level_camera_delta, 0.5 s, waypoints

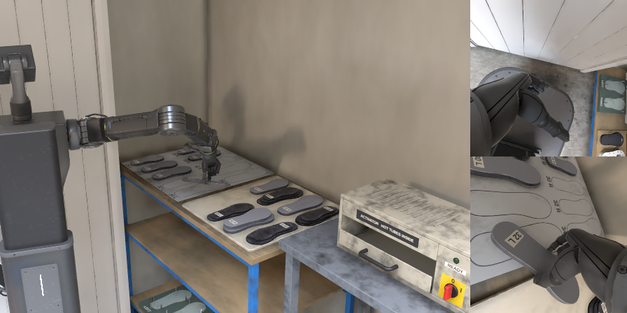R -110 902 2080, -9 95 -31, 26 32 91, 33, tips 12 7 105, 13 68 106, 6 38 53, -8 35 47, -18 35 43. L -741 1334 1879, 84 48 25, 54 -75 -38, 81, tips 13 10 103, 18 -89 104, 3 -90 105, -10 -90 102, -24 -88 86. Base. Camera 1804, 0 36 93, 100 0 0

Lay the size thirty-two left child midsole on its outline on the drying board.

R474504522524419502485t502513499i501487499m500500500r500501499l500500500 L500500500500500500500t500500500r500500500l500500500 B500500500
